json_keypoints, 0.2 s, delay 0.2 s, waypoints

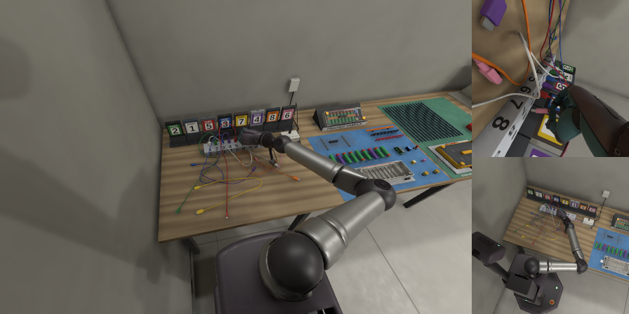R 666 -36 80, 91 1 -41, -1 100 0, 0, tips 16 46 105, 19 55 107, 7 46 63, -10 44 56, -22 42 51. Base. Camera 16 137 762, 60 -12 -79, -19 -98 0
{"arm": {"points": [556.5, -37.5, 129.0, 666.1, -46.4, 80.0, 665.9, -26.4, 80.0], "thumb": [15.6, 46.4, 105.4], "index": [18.8, 55.3, 106.6], "middle": [6.9, 45.6, 62.5], "ring": [-9.9, 43.5, 56.0], "little": [-21.9, 41.9, 50.8]}, "base": [0.0, 0.0, 0.000]}

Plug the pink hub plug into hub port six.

{"arm": {"points": [551.5, -47.1, 129.1, 661.0, -55.3, 79.6, 660.7, -35.3, 79.8], "thumb": [18.6, 55.3, 100.3], "index": [19.9, 48.5, 102.9], "middle": [6.1, 45.7, 61.5], "ring": [-10.2, 43.3, 55.0], "little": [-22.2, 41.6, 50.0]}, "base": [-0.5, -0.5, 0.000]}
